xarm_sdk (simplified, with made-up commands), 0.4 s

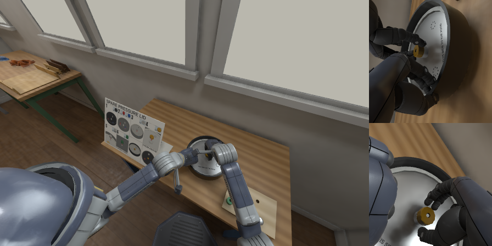R 453 -35 948, -1 0 -100, 97 22 -1, 38, tips 14 20 124, 24 73 125, 6 73 125, -10 41 61, -21 40 54. L 392 67 943, 36 21 -91, -50 87 0, 0, tips 15 -40 124, 23 -55 125, 7 -53 125, -10 -43 56, -22 -42 51. Base. Camera 109 18 1557, 65 15 -74, 23 -97 0
right.set_servo_cartesian([452.6, -34.8, 948.0, -179.4, 0.1, 102.8])
right.set_gripper_position(338)
right.move_thumb(14.3, 19.9, 124.1)
right.move_index(24.1, 73.0, 125.2)
right.move_middle(6.3, 73.1, 124.9)
right.move_ring(-10.1, 40.5, 60.9)
right.move_little(-21.5, 39.8, 53.8)
left.set_servo_cartesian([391.7, 66.8, 943.3, 180.0, 24.7, -150.0])
left.set_gripper_position(0)
left.move_thumb(15.2, -40.4, 123.6)
left.move_index(23.3, -54.7, 124.9)
left.move_middle(6.6, -53.2, 125.0)
left.move_ring(-10.2, -42.8, 55.9)
left.move_little(-22.0, -41.7, 50.8)
base.move(0.0, 0.0, 0.0)

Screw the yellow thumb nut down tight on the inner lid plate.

right.set_servo_cartesian([453.1, -35.0, 947.1, -179.9, 0.0, 151.0])
right.set_gripper_position(343)
right.move_thumb(14.7, 19.1, 124.3)
right.move_index(24.1, 73.1, 125.1)
right.move_ring(-10.1, 40.5, 64.1)
right.move_little(-21.5, 39.9, 57.7)
left.set_servo_cartesian([391.9, 66.5, 943.6, 180.0, 24.7, -150.0])
left.move_thumb(16.0, -58.2, 116.0)
left.move_index(21.6, -47.6, 122.4)
left.move_middle(4.8, -43.3, 119.5)
left.move_ring(-10.6, -42.3, 55.7)
left.move_little(-21.3, -40.9, 51.2)
base.move(0.1, 0.1, 0.0)
